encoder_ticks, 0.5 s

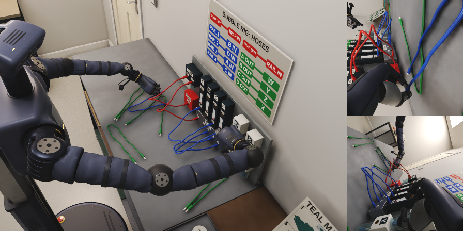R joints 71 31 -51 32 121 -88 -121, 689 -244 236, 40 45 -80, -32 88 34, 12, tips 17 28 106, 17 66 108, 7 44 74, -10 41 66, -21 39 59. L joints 34 50 -45 70 112 -34 -127, 644 339 45, 74 5 -67, -7 100 0, 0, tips 15 -37 125, 16 -57 126, 7 -45 63, -10 -43 56, -22 -41 51. Torso joints 791. Base. Camera 170 -858 1157, 30 64 -71, 90 -43 0
2860,2396,1473,2408,3424,1051,668,12,17,28,106,17,66,108,7,44,74,-10,41,66,-21,39,59,2432,2614,1534,2840,3327,1655,606,0,15,-37,125,16,-57,126,7,-45,63,-10,-43,56,-22,-41,51,791,0,0,2048

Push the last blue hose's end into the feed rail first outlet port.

2860,2397,1473,2411,3424,1052,669,12,17,27,107,17,66,108,6,44,74,-10,41,65,-21,39,59,2437,2661,1531,2904,3310,1657,668,0,19,-66,112,21,-29,112,7,-45,63,-11,-43,56,-21,-41,51,791,0,0,2048
